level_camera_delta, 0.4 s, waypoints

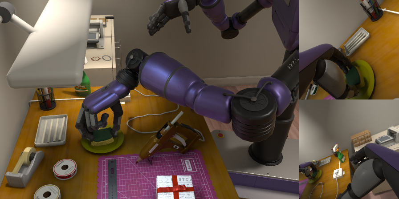R 113 560 1475, -18 55 -82, -97 6 25, 168, tips 26 -18 216, 37 182 218, 7 183 219, -22 184 213, -49 181 180. L -180 797 914, -1 98 -22, 98 5 21, 66, tips 26 -34 218, 42 -127 220, 11 -124 219, -17 -71 113, -37 -69 103. Camera 841, 1 57 82, 100 -2 0

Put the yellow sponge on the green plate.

R500500500500500500500 L500501500500500500535t501516500i499481499m500478499r500501502l500501501
